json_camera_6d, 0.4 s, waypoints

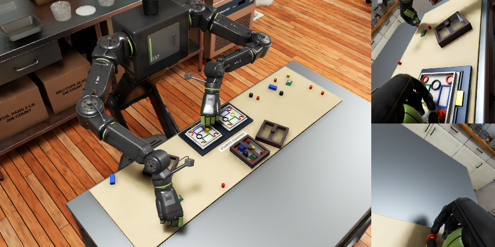R -36 321 1211, -1 69 72, 37 67 -64, 2, tips 18 33 107, 19 56 108, 6 44 68, -10 41 60, -21 40 55. L 82 -1 1503, 0 70 72, 15 -71 69, 0, tips 18 -38 105, 20 -56 106, 7 -44 69, -10 -40 63, -21 -39 57. Base. Camera 1122, 0 -70 -72
{"right": {"position": [-0.036, 0.321, 1.211], "rotation": [0.929, -0.261, 0.261, 0.369, 0.671, -0.643], "gripper": 0.002, "thumb": [0.018, 0.033, 0.107], "index": [0.019, 0.056, 0.108], "middle": [0.006, 0.044, 0.068], "ring": [-0.010, 0.041, 0.060], "little": [-0.021, 0.040, 0.055]}, "left": {"position": [0.082, -0.001, 1.503], "rotation": [-0.988, -0.111, 0.107, 0.155, -0.707, 0.690], "gripper": 0.000, "thumb": [0.018, -0.038, 0.105], "index": [0.020, -0.056, 0.106], "middle": [0.007, -0.044, 0.069], "ring": [-0.010, -0.040, 0.063], "little": [-0.021, -0.039, 0.057]}, "base": [0.000, 0.000, 0.000]}

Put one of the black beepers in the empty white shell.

{"right": {"position": [0.000, 0.244, 1.260], "rotation": [0.911, -0.244, 0.332, 0.407, 0.658, -0.634], "gripper": 0.000, "thumb": [0.017, 0.035, 0.106], "index": [0.019, 0.053, 0.107], "middle": [0.006, 0.044, 0.068], "ring": [-0.010, 0.041, 0.060], "little": [-0.021, 0.039, 0.055]}, "left": {"position": [0.140, -0.035, 1.520], "rotation": [-0.988, -0.110, 0.109, 0.155, -0.705, 0.692], "gripper": 0.017, "thumb": [0.017, -0.024, 0.107], "index": [0.017, -0.069, 0.107], "middle": [0.006, -0.044, 0.074], "ring": [-0.010, -0.040, 0.066], "little": [-0.021, -0.039, 0.059]}, "base": [0.000, 0.000, 0.000]}
